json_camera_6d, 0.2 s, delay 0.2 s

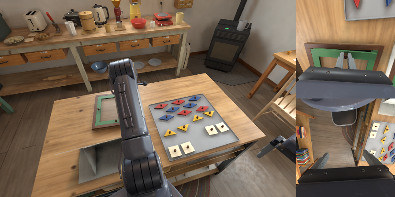R 357 199 369, 0 69 72, -47 -63 61, 110. L -104 18 988, 0 70 72, 12 71 -69, 12. Base. Head 62 46. Camera 802, 0 -69 -72
{"right": {"position": [0.357, 0.199, 0.369], "rotation": [-0.880, 0.341, -0.330, -0.474, -0.633, 0.612], "gripper": 0.110}, "left": {"position": [-0.104, 0.018, 0.988], "rotation": [0.993, -0.084, 0.086, 0.120, 0.711, -0.693], "gripper": 0.012}, "base": [0.000, 0.000, 0.000], "head": [1.077, 0.802]}

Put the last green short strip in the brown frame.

{"right": {"position": [0.357, 0.199, 0.369], "rotation": [-0.881, 0.341, -0.329, -0.474, -0.633, 0.612], "gripper": 0.110}, "left": {"position": [-0.115, 0.026, 1.001], "rotation": [0.986, -0.120, 0.117, 0.168, 0.710, -0.684], "gripper": 0.008}, "base": [0.000, 0.000, 0.000], "head": [1.077, 0.802]}
